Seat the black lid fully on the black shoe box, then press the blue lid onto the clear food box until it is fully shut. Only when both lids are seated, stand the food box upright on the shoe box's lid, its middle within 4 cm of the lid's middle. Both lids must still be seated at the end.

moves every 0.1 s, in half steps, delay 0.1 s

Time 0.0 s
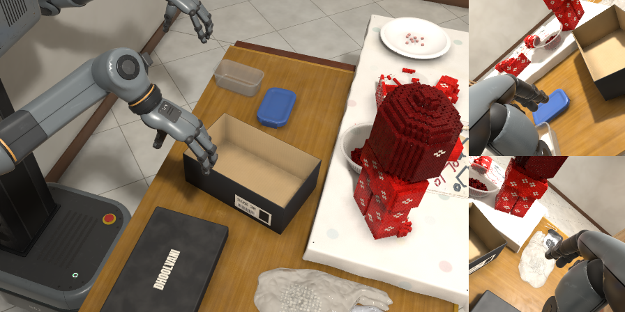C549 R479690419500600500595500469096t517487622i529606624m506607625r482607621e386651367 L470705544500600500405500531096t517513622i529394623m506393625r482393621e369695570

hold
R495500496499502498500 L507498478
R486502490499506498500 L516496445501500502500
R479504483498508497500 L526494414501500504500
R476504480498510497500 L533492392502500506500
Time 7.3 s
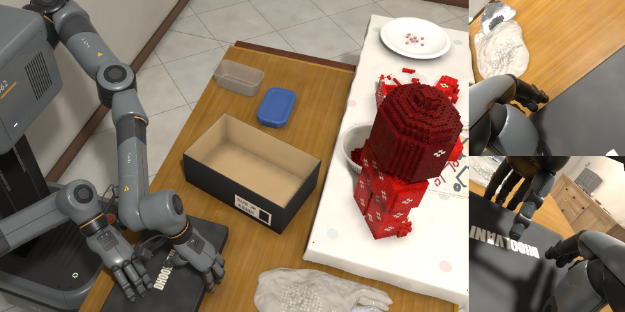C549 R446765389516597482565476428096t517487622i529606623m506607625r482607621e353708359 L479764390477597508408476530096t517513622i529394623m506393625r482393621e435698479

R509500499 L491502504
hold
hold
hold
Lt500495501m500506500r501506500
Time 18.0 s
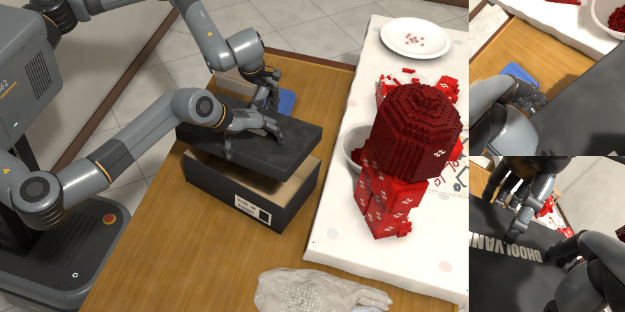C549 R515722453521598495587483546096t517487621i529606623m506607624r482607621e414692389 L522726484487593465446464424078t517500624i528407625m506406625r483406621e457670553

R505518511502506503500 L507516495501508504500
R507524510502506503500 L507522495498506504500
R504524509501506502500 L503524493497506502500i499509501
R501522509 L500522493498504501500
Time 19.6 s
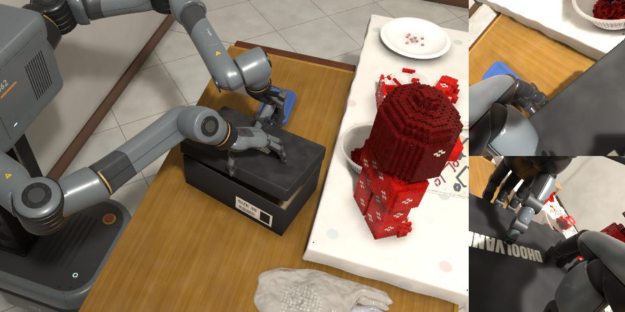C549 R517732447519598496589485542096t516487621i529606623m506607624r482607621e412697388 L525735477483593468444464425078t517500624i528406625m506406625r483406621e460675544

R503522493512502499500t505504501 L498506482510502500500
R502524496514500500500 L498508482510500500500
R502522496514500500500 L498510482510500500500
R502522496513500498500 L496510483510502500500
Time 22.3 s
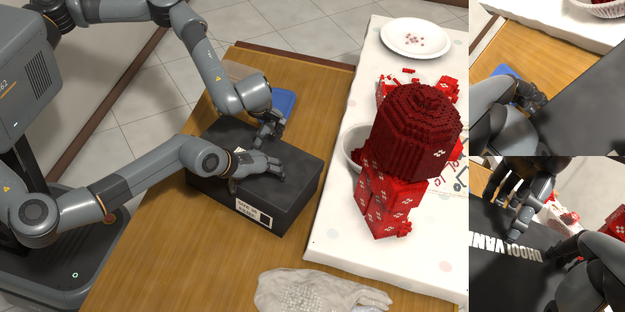C549 R517744445519598510589479540096t517488621i529606623m506607625r482607621e408705386 L525744475483597481444475421078t517500624i528406625m506406625r483406621e461678534

Li499509502
hold
Rt505504501
Li499509501
Rm500500499 Lm500503499
Li499509500
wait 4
Rm500499501
hold
hold
hold
Lm500502501
hold
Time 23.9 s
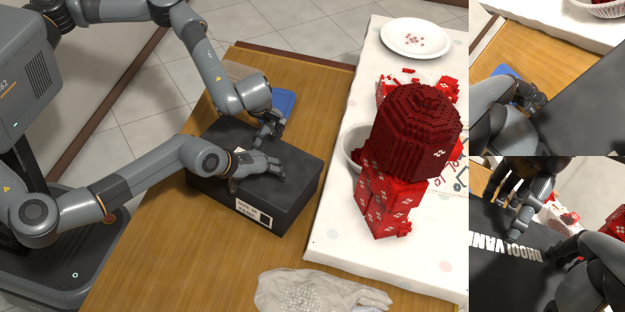C549 R517744445519598510589479540096t517487621i529606623m506607625r482607621e408705386 L525744475483597481444475421078t517500624i528406624m506406624r483406621e461678534

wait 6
Lm500503500
hold
hold
hold
hold
hold
Li499508500m500502499
Rm500499500
hold
Li499508501
hold
hold
R493490497 L502492503t500505500i500504502m500498501r500496500
R486480487502500499500e491486480 L505480511499500498500t500510499i500497502m500491501r499492500
R490464490501498497500 L499462506499496496500t500511498i501493501m500487501r499489500
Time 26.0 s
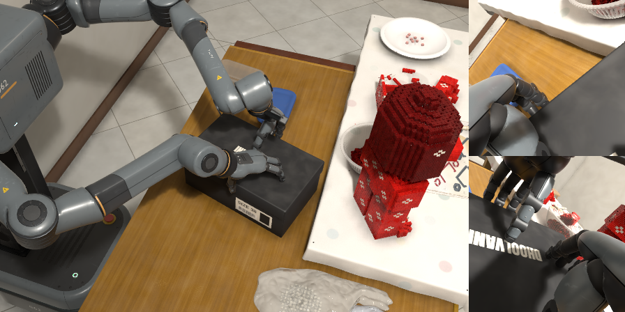C549 R516742443519598511589478540096t521490622i529606623m506606625r482607621e407704384 L526742476483597481444474421084t516505624i528407626m506403625r483402621e461677535

R498452501499496496500t499499501m500501500 L489452495499494496500i501490498m500490500r499491500
R511458516499496496500t496497500 L482458481i501492498
R519472528t496497500 L477474470499498498500i501493498
R521490534500498500500 L475490464
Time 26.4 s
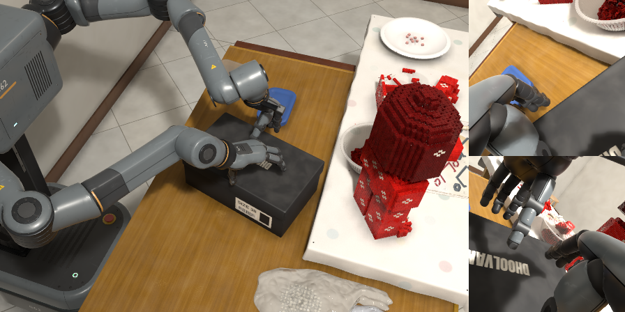C549 R518734446522597511587476542096t518488622i529606623m506607625r482607621e409700385 L523734473486597480446475420096t516512622i529396624m506393625r482393621e460674535

R522500531t499499500 L476502465
R516514523 L483514475
R510522515 L490522485
R505522507 L495522493
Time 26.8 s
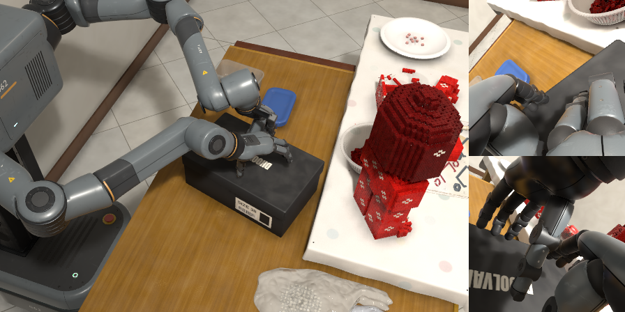C549 R522737452521597511587476543096t517487622i529606623m506607625r482607621e413701391 L519736467486597480446475419096t516512622i529395624m506393625r482393621e461675532

R501518502 L499518498
R498514501 L498516501e500502500
R500512500 L498518501500500500500
R502512499 L500516500
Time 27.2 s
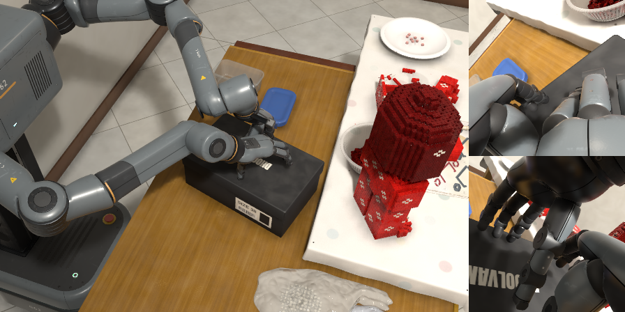C549 R522739452522597511587476543096t517487622i529606623m506607625r482607621e413702391 L518738467488597481446477419096t516512622i529395624m506394624r482393621e461675532

hold
Rt500499500
R502510499
Lm500498501
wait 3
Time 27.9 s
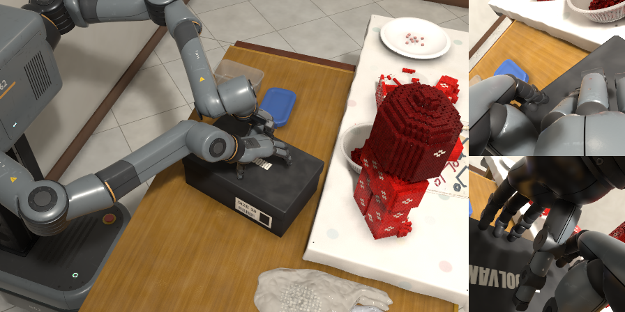C549 R521739452521597511587476543096t517487622i529606623m506607625r482607621e413702391 L518738467488598481446478419096t516512622i529395624m506394625r482393621e461675531

R502516499 L501518502
R502520499
L501520502
Lm500497500
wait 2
R503520498t502498500
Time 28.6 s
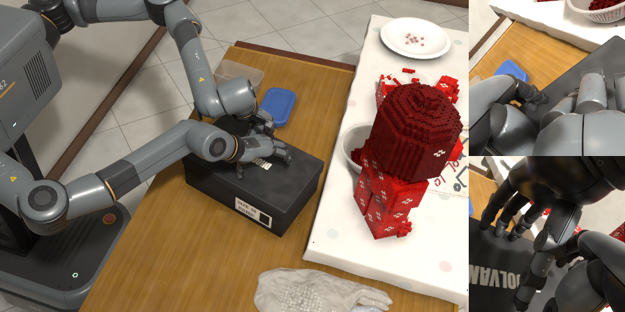C549 R521739452521597510587477543096t516488622i529606623m506607625r482607621e413702392 L518738467489598482446478419096t516513622i529395624m506394624r482393621e461675531

Lm500496501
hold
R502508496 L503504501
R502490496 L503480501
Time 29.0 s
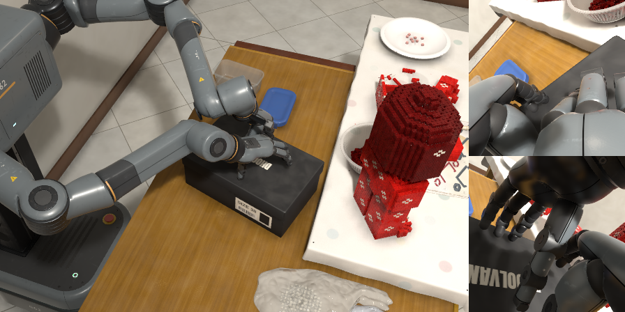C549 R521739452520597510587477543096t517488622i529606623m506607625r482607621e413702392 L518737467488598482446478419096t516513622i529395624m506393625r482393621e461675531

R498466494t502497499 L508460519492504503500
R489440488 L512450545487512502500m500500499
R470436477t499500500e481472462 L517470574481524501500m500502499e488482596
R448454463t499501501e460480442 L520506593477536499500e475496622
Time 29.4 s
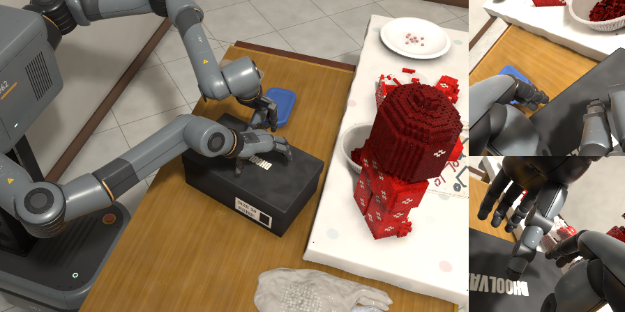C549 R519729449522597511587476543096t518486621i529606623m506607625r482607621e411698387 L521730476485596475438471427096t516513622i529395624m506391625r482393621e459671544

R433474449 L520532603475544493500e461508634
R428480445t499501500 L518538604478546486500m500501500
R424482446 L517534602484544480500
R423482444 L516534601489544474500
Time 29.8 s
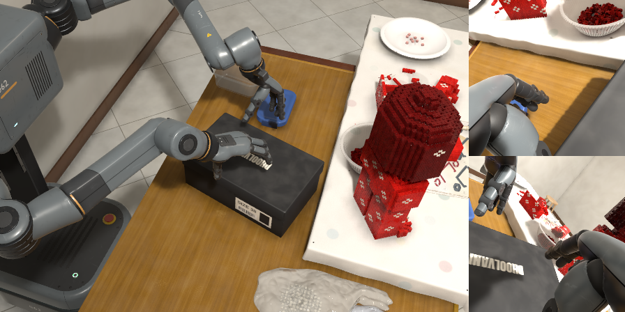C549 R503723438522597511587475542096t517487622i529606623m506607625r482607621e398697372 L526737498484593466415469457096t516513622i529395624m506393624r482393621e449674570

R424484446 L515534596497544471500
R424484446 L516532591503542469500
R426486446 L515530585507540468500
R430486448e422466464 L512530581510540469500
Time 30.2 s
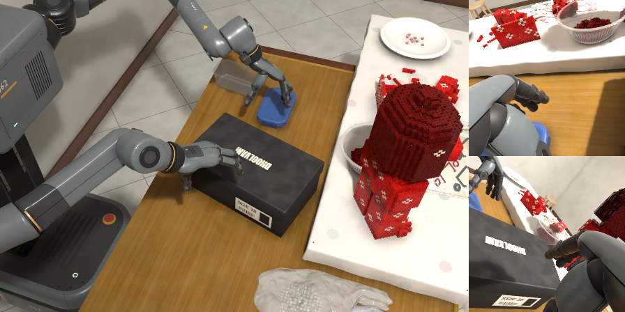C549 R487720426522597511587475542096t517487622i529606623m506607625r482607621e381693362 L529744518495596471401491487096t516513622i529395624m506393624r482393621e438675585

R435486455 L511528575514538471500
R440486459 L509524566515534473500
R448488463 L510520556515530475500
R455490466 L509518548515524480500
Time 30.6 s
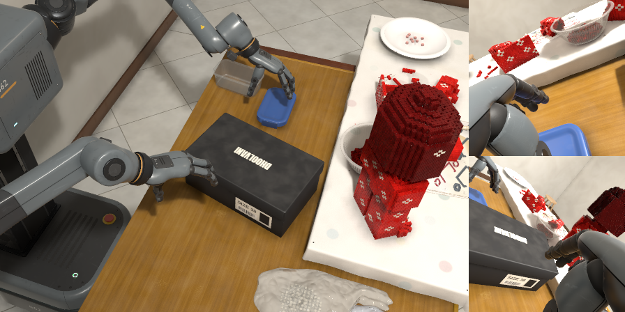C549 R474716417522597511587475543096t517487622i529606623m506607625r482607621e365686357 L532749533509598481402512515096t516513622i529395624m506393624r482393621e431675590

R462492470 L506516540513520484500
R469494476 L505512533510518486500
R477496484 L503510522508512490500
R490498492
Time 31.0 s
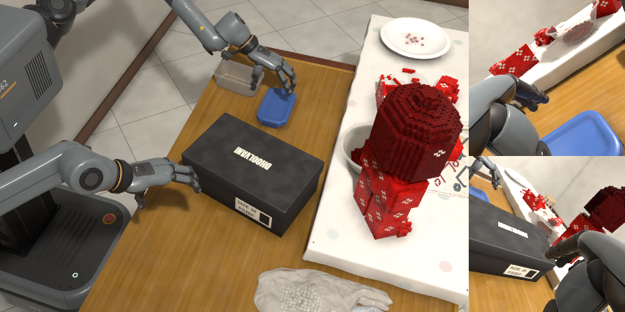C549 R467715412522597511587476543096t517487622i529606623m506607625r482607621e355680356 L533752540517598488406520529096t516513622i529395624m506393624r482393621e429676592

R498500497 L501500502
L500500500500500500500
L500500500
hold
hold
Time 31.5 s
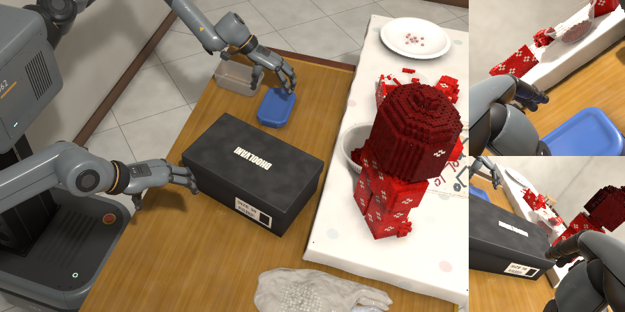C549 R467715412521597511587476543096t517487622i529606623m506607625r482607621e355679356 L534752541518598488407520529096t516513622i529395624m506393624r482393621e429676592

hold
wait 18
L502520499
L503540498500502500500
L505550497
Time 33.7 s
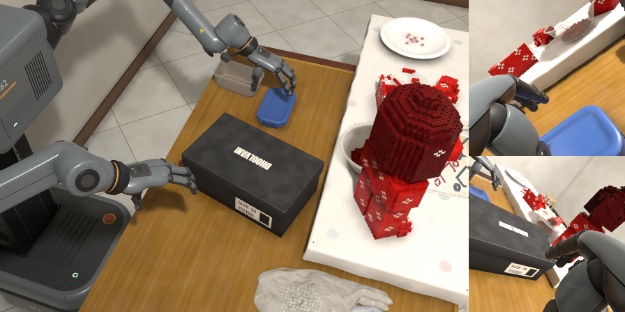C549 R466715411522597511587476543096t517487622i529606623m506607625r482607621e355679356 L534756540517598488407520530096t516513622i529395624m506393624r482393621e430678592

L504548499499500498500
L502542499
L502532499499500498500
L508518497
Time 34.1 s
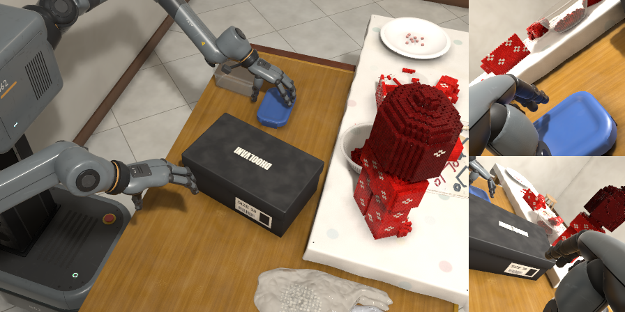C549 R466715412521597511587476543096t517487622i529606623m506607625r482607621e355679356 L535765540518598488407521530096t516513622i529395624m506393624r482393621e431686591

L512508496
L513502494e516496489
L514502495502500503500e519486485
L512504496504500512500
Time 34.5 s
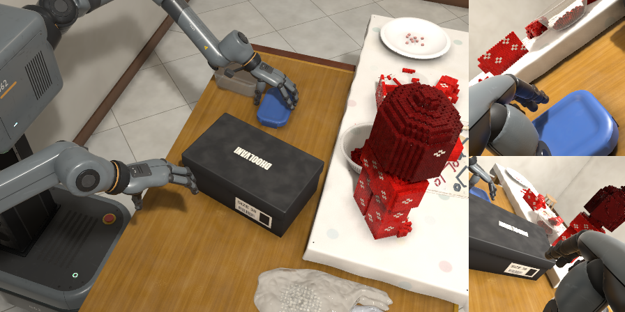C549 R467715412521597511587476543096t517487622i529606623m506607625r482607621e355679356 L537766539517598488407520530096t516513622i529395624m506393624r482393621e435686588

L508510497505500518500
R500500500 L506510498509502523500
L504510499509502523500
L504502499507500514500
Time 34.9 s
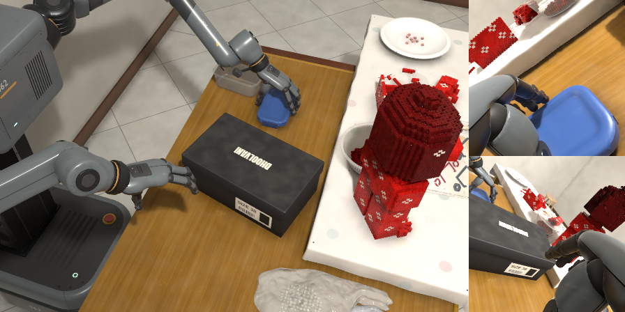C549 R467715412521597511587476543096t517487622i529606623m506607625r482607621e355679356 L539769539502600492405504532096t516513622i529395624m506393624r482393621e443676579

hold
L498500501
hold
Li500499500
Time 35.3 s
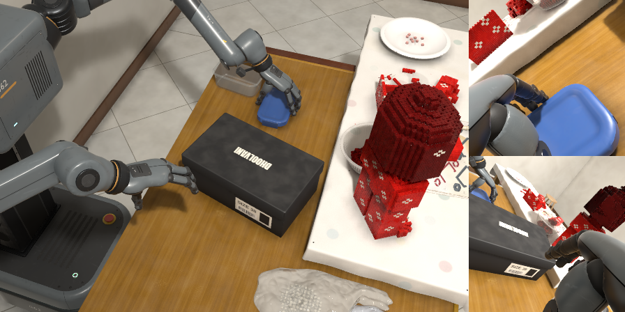C549 R467715412521597511587476543096t517487622i529606623m506607625r482607621e355680356 L538769539499600494405501531096t516513622i529394624m506393624r482393621e444675578

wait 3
Li500504501m500501500r500501500
Lt500494502i499509502m500507500r501507500
Lt500489502m500512500r501512500
Lt500493502m500501500r501507500
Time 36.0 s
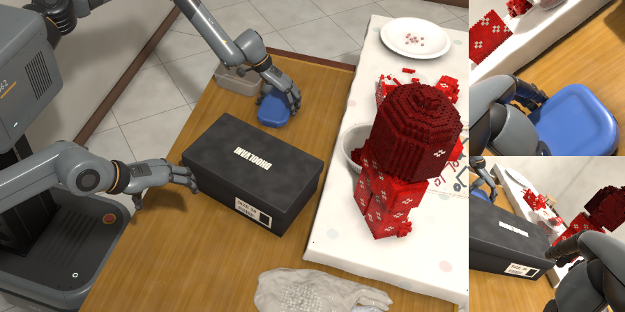C549 R467715412521597511587476543096t517487622i529606623m506607625r482607621e355680356 L538769539499600494405501531096t516512622i529398624m506397624r482397621e444675578

Lt501481504i499511503m500501501
Lt501468504i499517503m500504501r500504501
Lt501466504i499519503m500507501r500505501
L498500501t501464503i498524501m500510500
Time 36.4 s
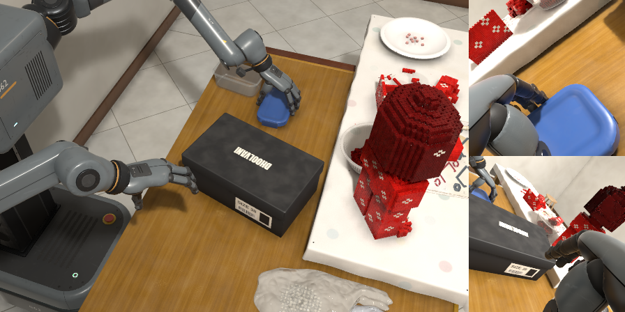C549 R466715412522597511587476543096t517487622i529606623m506607625r482607621e355680356 L538769539499600494405501531094t516509623i529399625m506399625r483399621e444675578

Li498523501
hold
Li499521502r500506501
hold
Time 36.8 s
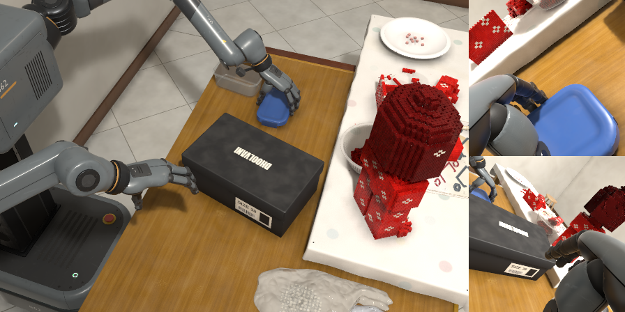C549 R466715412521597511587476543096t517487622i529606623m506607625r482607621e355679356 L538769539499600494405501531093t516509623i528400624m506400625r483400621e444675578

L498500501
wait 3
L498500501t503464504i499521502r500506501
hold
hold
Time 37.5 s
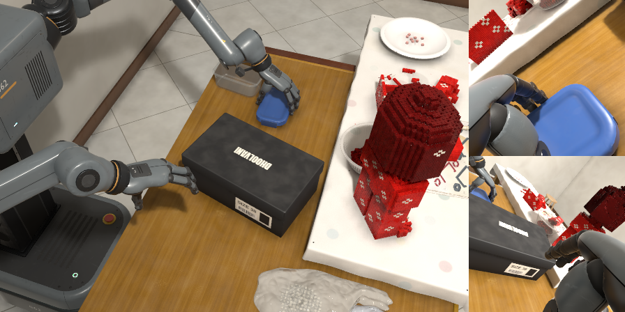C549 R466715412521597511587476543096t517487622i529606623m506607625r482607621e355680356 L538769539499600494405501531093t516510623i528400624m506399625r483400621e444675579

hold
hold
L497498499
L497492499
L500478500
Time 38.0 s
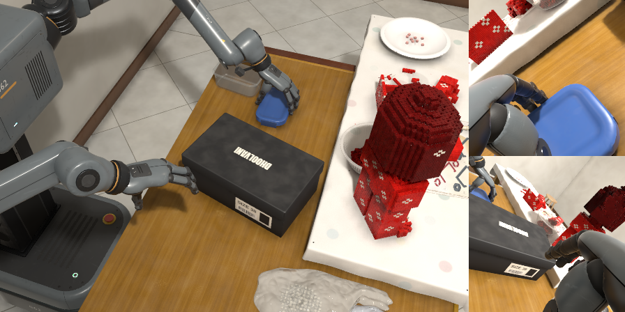C549 R467715412521597511587476543096t517487622i529606623m506607625r482607621e355680356 L537768539499600494405501531093t516510623i528400624m506399625r483400621e443675579

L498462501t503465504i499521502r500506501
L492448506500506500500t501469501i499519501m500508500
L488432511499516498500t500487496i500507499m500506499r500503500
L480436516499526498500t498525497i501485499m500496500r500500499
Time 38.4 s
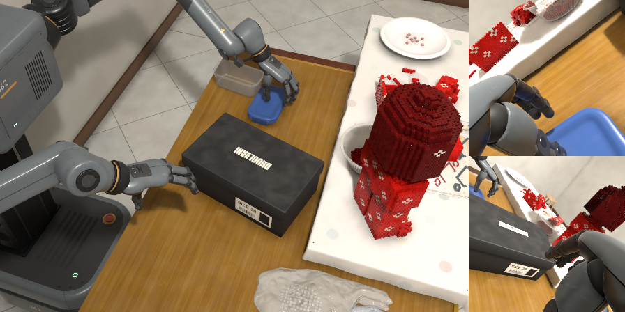C549 R467715412521597511587476543096t517487622i529606623m506607625r482607621e355680356 L536757540500600494407502536039t518472626i526423626m506410625r483406622e439670582

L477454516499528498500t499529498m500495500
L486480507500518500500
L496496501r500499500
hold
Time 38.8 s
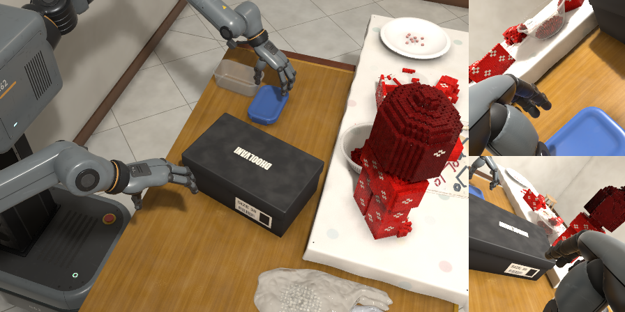C549 R466715412521597511587476543096t517487622i529606623m506607625r482607621e355680356 L533751542500600494413503549078t517500624i528406625m506405625r483405621e435668585

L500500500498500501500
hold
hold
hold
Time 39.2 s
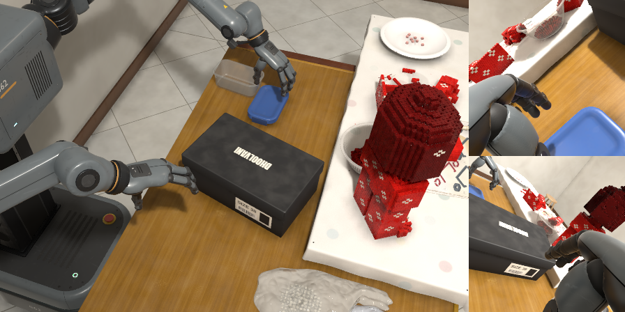C549 R466715412521597511587476543096t517487622i529606623m506607625r482607621e355679356 L533751542499600493413503549079t517501624i528406625m506405625r483405621e436668585

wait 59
Lt500501500i500498500m500499500r500499500
L493500500499494496500t500507500i501493500m500493500r499494500
L485500496496490491500t500512498i501492499m500488500r499488500
L480502492494490487500i501493499r499490500
L477506491494488487500i501495499
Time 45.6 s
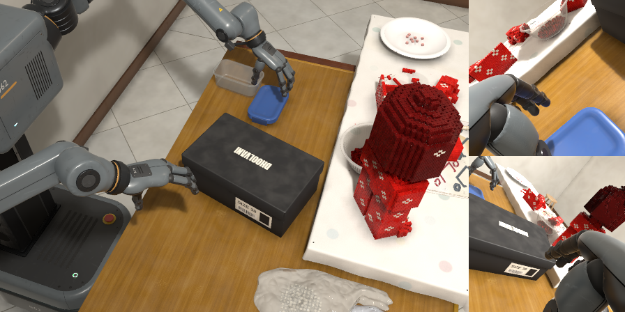C549 R467715412521597511587476543096t517487622i529606623m506607625r482607621e355680356 L531751542504600492411508544096t517510623i529398625m506397625r482396621e432667588

L480512492494486487500
L480518489495490489500
L482526491495494493500
L491532494497496495500
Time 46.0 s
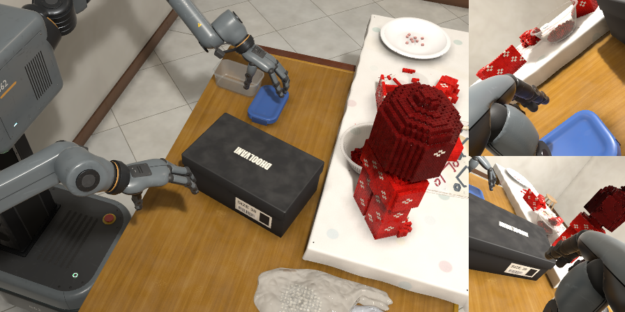C549 R467715412521597511587476543096t517487622i529606623m506607625r482607621e355680356 L527754539513598489408517536096t517513622i529396624m506393625r482393621e428671592

L499540498497498495500
L500546500
L502544503499500498500
L507532503
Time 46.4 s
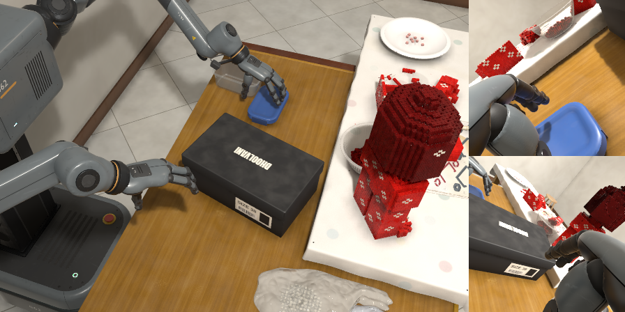C549 R467715412521597511587476543096t517487622i529606623m506607625r482607621e355679356 L526763539516598488408519535096t517513622i529396624m506393625r482393621e428680593

L511518505
L515506504
L518502505
L518502502501500504500
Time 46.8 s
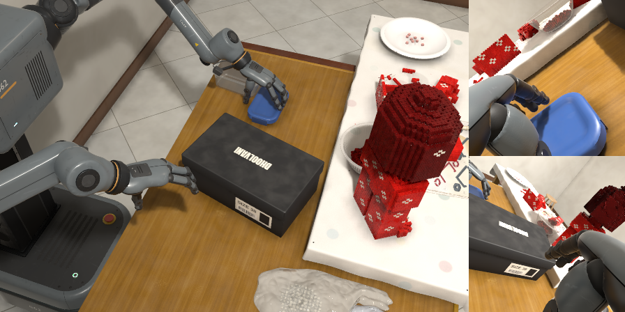C549 R466715412521597511587476543096t517487622i529606623m506607625r482607621e355680356 L529767540516598487408520535096t517513622i529396624m506393625r482393621e430682592

L514506500504502512500
L512508499507502517500
L506510498509500520500e551438443
L506508501511500519500e547440438
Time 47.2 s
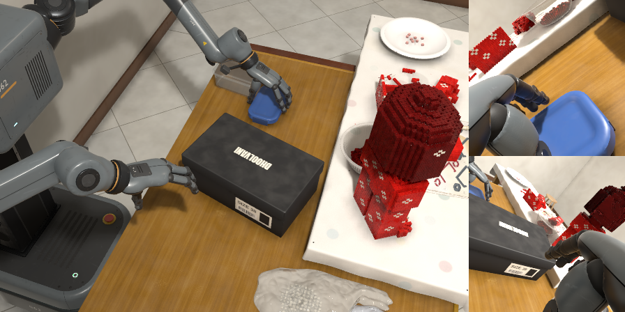C549 R467715412521597511587476543096t517487622i529606623m506607625r482607621e355680356 L532769540506599490407510536096t517513622i529396624m506393625r482393621e440672583

L502502503508500512500i500498499e531462457
L499500503t500499500i500498499
Li500497499
hold
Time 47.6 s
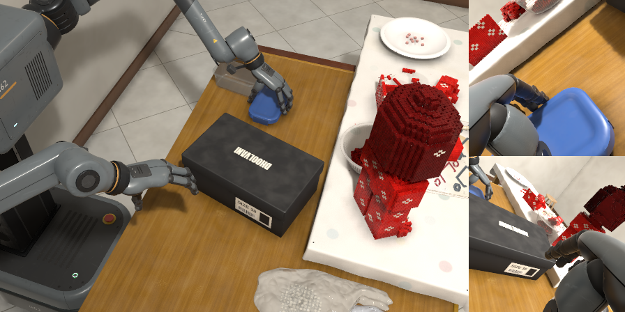C549 R466715412521597511587476543096t517487622i529606623m506607625r482607621e355680356 L532769540499600494407502536096t517514621i529396624m506393625r482393621e443667577

Lt501499501i500496499
Lt500500501i500499500
L500500500
hold
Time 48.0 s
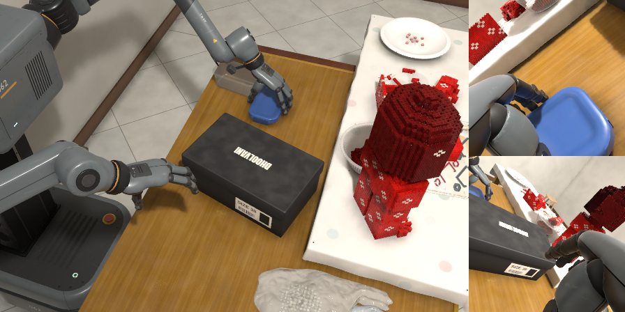C549 R467715412521597511587476543096t517487622i529606623m506607625r482607621e355680356 L532769540499600494407501536096t517514622i529393623m506393625r482393621e443667577

hold
Lt500495502i499507502m500502500r500502500
Li499510502m500507500r501508500
Li499505502m500501500e498504504
L498500501t500485504i500507502m500501501
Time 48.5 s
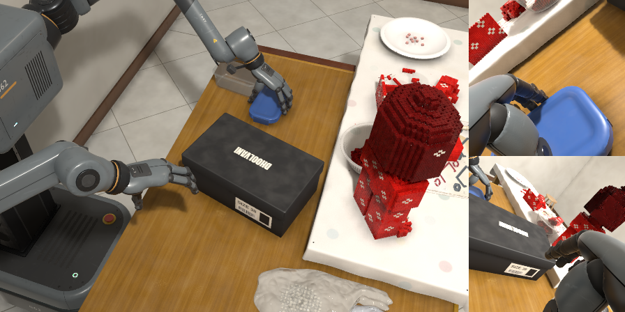C549 R467715412521597511587476543096t517487622i529606623m506607625r482607621e355679356 L532769540499600494407501536096t517512622i529398624m506397625r482398621e443668577

Lt500471505i499512503m500503501
Lt501462504i499521504m500508501r500504501
Li499521504r500505501
Li499521504
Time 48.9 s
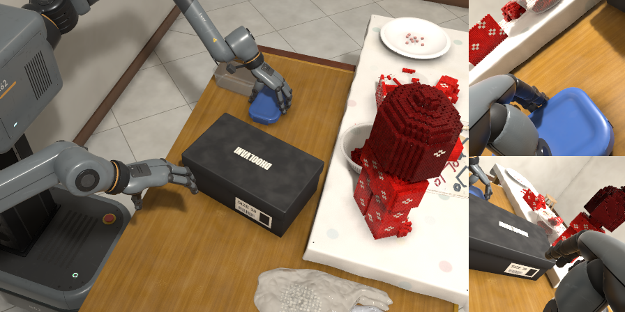C549 R466715412522597511587476543096t517487622i529606623m506607625r482607621e355679356 L532769540500600494407502536095t516509623i529397624m506398626r483399621e443668578

Le498506504
L497504499
hold
L498506501
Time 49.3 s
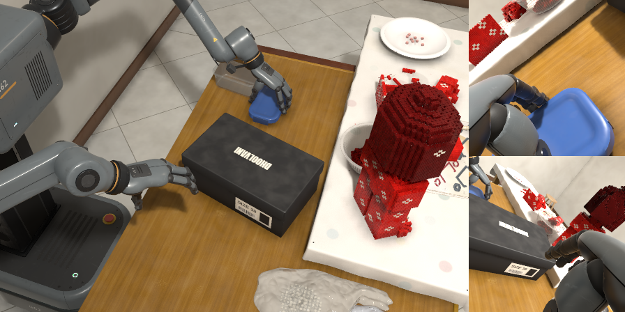C549 R466715412521597511587476543096t517487622i529606623m506607625r482607621e355680356 L532769540500600493407502536095t516510623i529397624m506399626r483399621e442669579

hold
hold
Lt503465503r500505501
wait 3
L498504501
L500502500
L503500501t504465504i499519504r500505501e503502498
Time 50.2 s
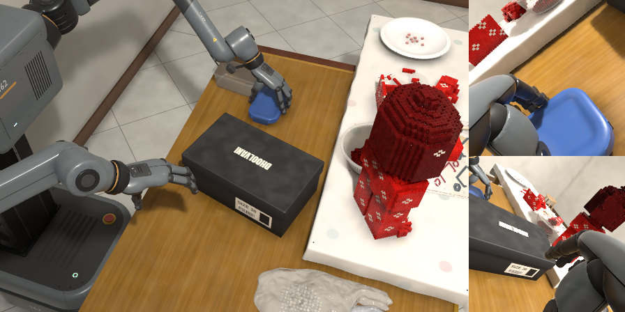C549 R466715412522597511587476543096t517487622i529606623m506607625r482607621e355680356 L532769540500600493407502536095t516509623i529397625m506399626r483399621e442668579

L506496498e502502499
L508490497e502496496
L511482495e502494496
L509480496e499492498
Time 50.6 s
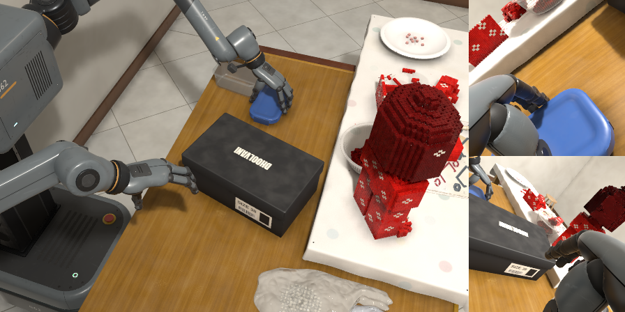C549 R467715412521597511587476543096t517487622i529606623m506607625r482607621e355679356 L533767540499600494407502536094t517509623i529398625m506399626r483399621e443668578

L504486499e498496501
hold
Lt501467503i499517503m500507500r500506501
hold
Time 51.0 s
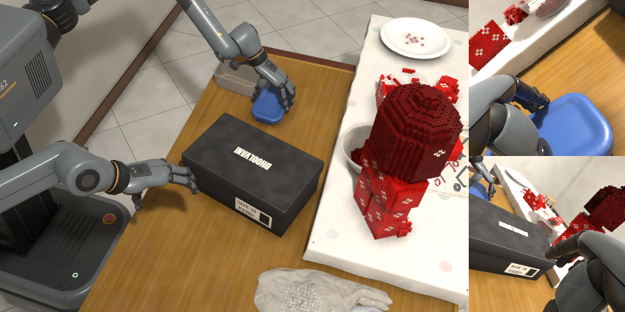C549 R466715412521597511587476543096t517487622i529606623m506607625r482607621e355679356 L534765539499600494407502536093t518508623i529399625m506398626r483398621e442667578

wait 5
Lt500468503i500516503r500506501
hold
Li500516503r500506501
Li500516503r500506501
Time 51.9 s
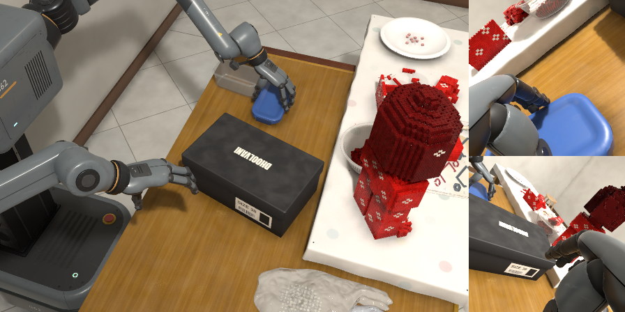C549 R466715412521597511587476543096t517487622i529606623m506607625r482607621e355679356 L534765539499600494407502536093t517508623i529399625m506398626r483398621e442667578

Li500515503r500506501
Li500515503r500506501
Li500515503r500506501
Li500515503r500507501
Li500515503r500507501
Li500515503r499507501
Li500515503r499507501
Li500515503r499507501
Li500515503r499507501
Li500515503r499507501
Li500515503r499507501
Li500515503r499507501
Lt501470504i501512503r499507501
L500506500t500486503i500506502m500503501r500503501
L500514500t500499500i500499500m500499500r500499500
L502516499t500501500e501514502
L502514499t500501500i500499500m500498500r500498500e501518504
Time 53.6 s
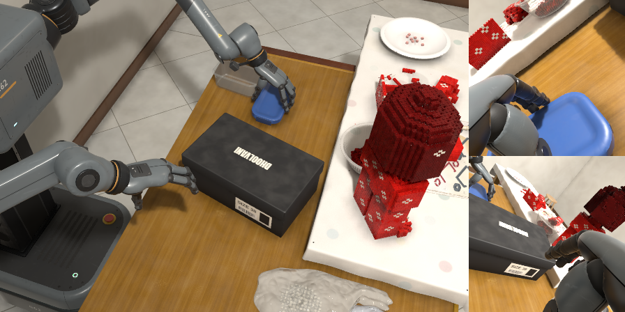C549 R466715412522597511587476543096t517487622i529606623m506607625r482607621e355679356 L534767539499600494407501536096t517510623i529398625m506397626r482398621e443669578

L500508500t500501500i500499500r500498500
L498504501t500501500r500497500
L501506502i500499500
L502508503t501500500
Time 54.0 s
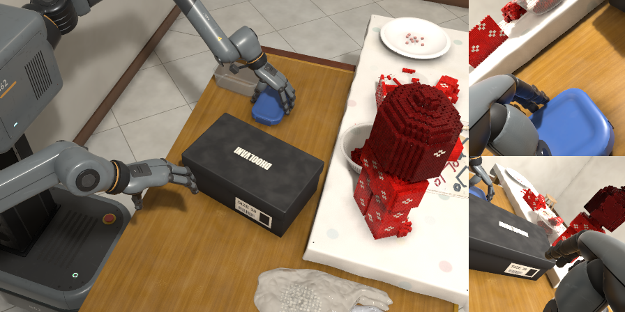C549 R466715412522597511587476543096t517487622i529606623m506607625r482607621e355679356 L534768539499600494407502536096t516512622i529396624m506396626r482395621e443671579

L502508506
L502506506
L501508504i500501500e499510503
L499510503t500498501e499516506
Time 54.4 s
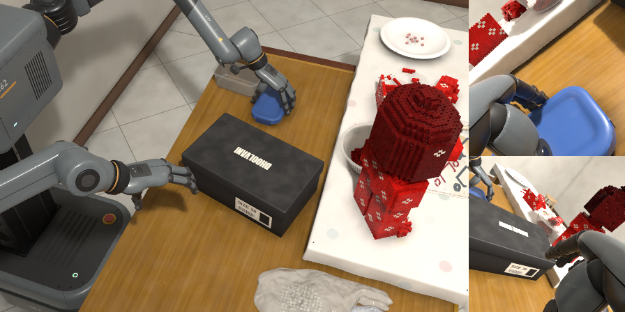C549 R466715412522597511587476543096t517487622i529606623m506607625r482607621e355679356 L535770540499600494407502536096t517514621i529396624m506396626r482394621e443672579

Le498508504
Lt500496501
hold
Lt499496501
